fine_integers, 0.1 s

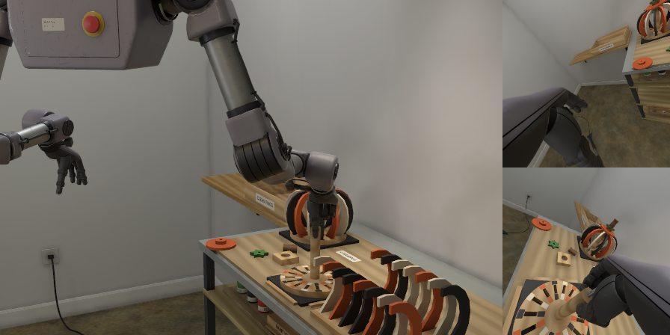R 413 -388 172, 1 1 -100, 99 17 1, 19, tips 14 30 124, 22 64 125, 5 64 125, -12 42 56, -28 39 51. L 372 325 259, 0 0 -100, -100 0 0, 96, tips 15 12 123, 26 -105 124, 5 -106 125, -16 -106 122, -40 -102 103. Base. Camera -1172 -693 697, 93 28 -21, 29 -96 0
41334,-38832,17215,-20186,-24017,-218,1887,1386,2991,12402,2196,6384,12534,500,6371,12505,-1168,4186,5581,-2757,3937,5139,37176,32450,25931,22209,-22209,-9,9600,1501,1196,12309,2592,-10542,12444,500,-10618,12530,-1612,-10633,12168,-3972,-10202,10319,0,0,0

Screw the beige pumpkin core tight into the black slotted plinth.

41449,-38833,17307,-25466,-18642,-99,444,1610,4356,12013,2096,5689,12335,500,5772,12289,-1156,4190,5573,-2718,3871,5161,37197,32422,25926,22210,-22212,-2,9600,1500,1195,12310,2592,-10540,12445,500,-10617,12531,-1612,-10633,12168,-3972,-10201,10319,5,-5,-2
